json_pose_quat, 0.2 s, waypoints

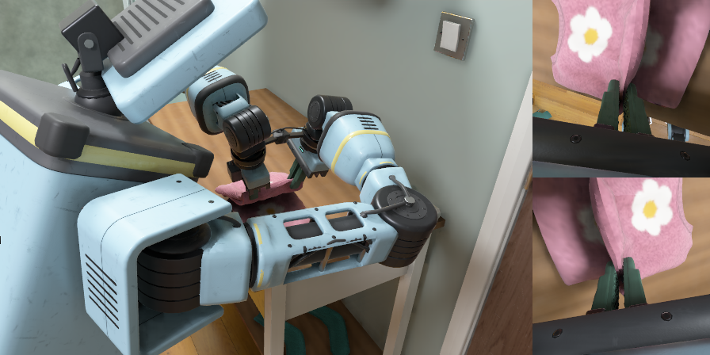R 526 -60 110, -5 38 -93, 33 88 34, 8. L 426 -23 109, 29 25 -92, -35 -87 -34, 7. Base. Camera -152 -624 659, 61 59 -52, 70 -72 1
{"right": {"position": [0.526, -0.060, 0.110], "rotation": [0.055, -0.161, -0.968, -0.185], "gripper": 0.008}, "left": {"position": [0.426, -0.023, 0.109], "rotation": [0.153, -0.961, 0.199, -0.119], "gripper": 0.007}, "base": [0.000, 0.000, 0.000]}

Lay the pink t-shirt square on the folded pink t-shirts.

{"right": {"position": [0.521, -0.074, 0.095], "gripper": 0.007}, "left": {"position": [0.420, -0.037, 0.096], "rotation": [0.152, -0.961, 0.199, -0.120]}}
